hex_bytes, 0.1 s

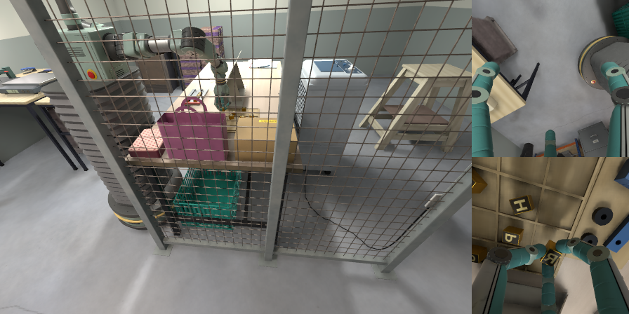R -102 524 1137, 0 100 0, -94 0 35, 20, tips 0 -15 143, 18 6 145, -18 6 145. L -1071 309 1574, 0 100 0, 99 0 -17, 142, tips 0 82 147, 71 -41 147, -71 -41 147. Base. Camera 579, -3 63 78, 100 5 0

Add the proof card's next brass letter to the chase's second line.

8298E27E28007FF6EBF6F800800800800800800800800800800800800800800800000800800800800800800800800800800800800
